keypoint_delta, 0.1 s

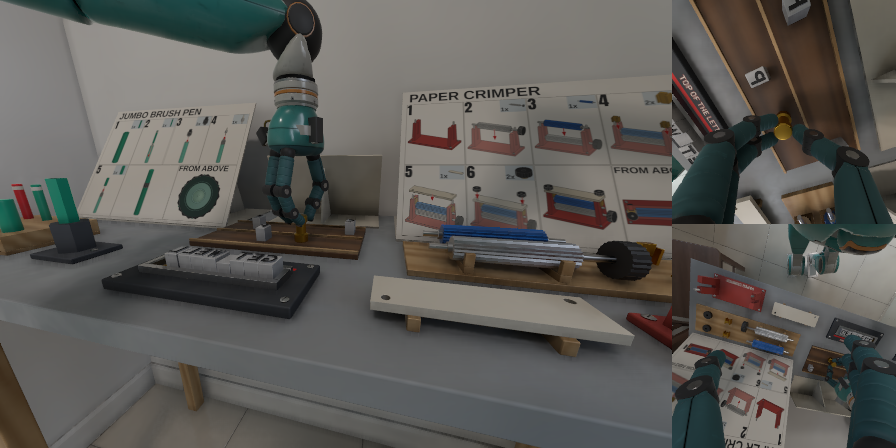R 156 -197 158, 0 100 0, -99 0 -13, 126, tips 0 -75 146, 12 74 147, -12 74 147. L -54 73 340, 0 100 0, 61 0 79, 14, tips 0 17 145, 12 -14 147, -12 -14 146. Base. Camera 926, 0 26 97, 100 0 0

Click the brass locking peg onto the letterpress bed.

R500500500 L500500500491500489509500512t500483493i500513495m500509496 B500500500
